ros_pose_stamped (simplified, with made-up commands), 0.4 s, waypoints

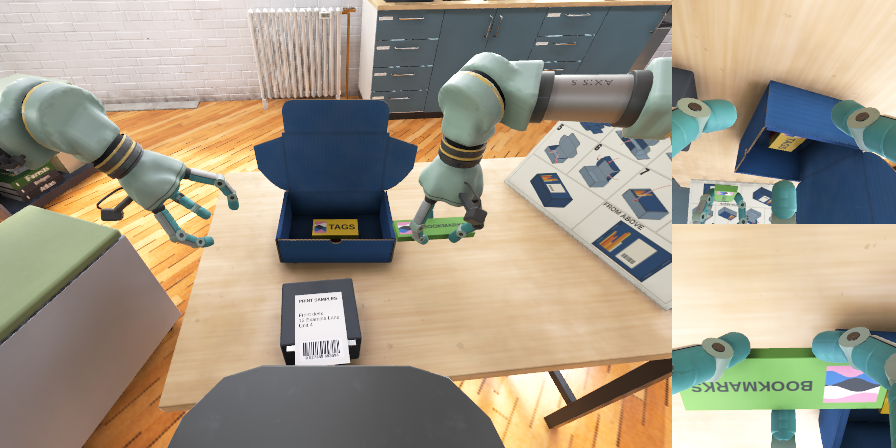R 484 -177 897, -1 0 -100, 44 90 -1, 52, tips 0 -33 145, 27 13 145, -34 19 147. L 491 217 919, 15 -51 -85, 64 70 -31, 68, tips 0 42 147, 37 -21 147, -36 -21 146. Base. Head 0 44. Camera 108 1 1282, 71 0 -70, 0 -100 0
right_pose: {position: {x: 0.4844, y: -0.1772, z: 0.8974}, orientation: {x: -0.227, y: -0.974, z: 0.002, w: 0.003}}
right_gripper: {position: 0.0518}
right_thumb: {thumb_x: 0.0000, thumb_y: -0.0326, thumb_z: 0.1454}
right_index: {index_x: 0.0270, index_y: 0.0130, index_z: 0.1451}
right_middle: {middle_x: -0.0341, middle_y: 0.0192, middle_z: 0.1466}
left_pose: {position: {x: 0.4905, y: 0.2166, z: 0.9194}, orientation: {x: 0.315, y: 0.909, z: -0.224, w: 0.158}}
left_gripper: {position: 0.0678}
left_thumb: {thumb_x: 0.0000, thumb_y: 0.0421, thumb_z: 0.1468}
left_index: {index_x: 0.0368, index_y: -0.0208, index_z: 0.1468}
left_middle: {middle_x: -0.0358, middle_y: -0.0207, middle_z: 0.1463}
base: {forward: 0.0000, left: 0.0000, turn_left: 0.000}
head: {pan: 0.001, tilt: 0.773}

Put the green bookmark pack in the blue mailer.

right_pose: {position: {x: 0.5532, y: -0.0178, z: 0.8915}, orientation: {x: -0.253, y: -0.967, z: 0.001, w: 0.001}}
right_gripper: {position: 0.0371}
right_thumb: {thumb_x: 0.0000, thumb_y: -0.0284, thumb_z: 0.1444}
right_index: {index_x: 0.0183, index_y: 0.0144, index_z: 0.1431}
right_middle: {middle_x: -0.0191, middle_y: 0.0110, middle_z: 0.1424}
left_pose: {position: {x: 0.4905, y: 0.2171, z: 0.9193}, orientation: {x: 0.315, y: 0.909, z: -0.224, w: 0.158}}
left_gripper: {position: 0.0677}
left_thumb: {thumb_x: 0.0000, thumb_y: 0.0419, thumb_z: 0.1468}
left_index: {index_x: 0.0369, index_y: -0.0208, index_z: 0.1462}
left_middle: {middle_x: -0.0357, middle_y: -0.0204, middle_z: 0.1462}
base: {forward: 0.0000, left: 0.0001, turn_left: 0.000}
head: {pan: -0.001, tilt: 0.772}
